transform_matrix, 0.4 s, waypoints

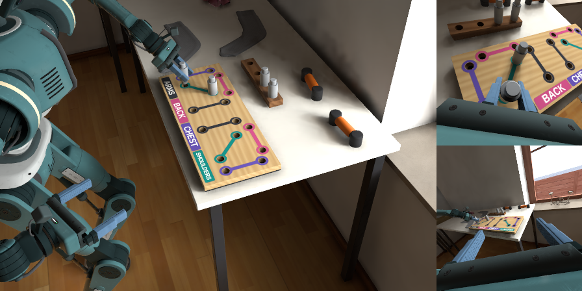R 285 -390 255, 71 70 -10, 69 -72 -5, 110. L 436 300 74, 66 -25 -71, -35 -94 0, 31. Base. Camera 542 -1016 983, -1 72 -69, 100 -4 -6
right matrix: 0.100 0.695 0.712 0.285 0.034 -0.718 0.696 -0.390 0.994 -0.046 -0.095 0.255; gripper: 0.110
left matrix: 0.667 -0.352 0.657 0.436 -0.247 -0.936 -0.250 0.300 0.703 0.005 -0.712 0.074; gripper: 0.031
base: 0.000 0.000 0.000

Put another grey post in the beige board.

left matrix: 0.667 -0.352 0.657 0.435 -0.248 -0.936 -0.251 0.300 0.703 0.005 -0.711 0.069; gripper: 0.000
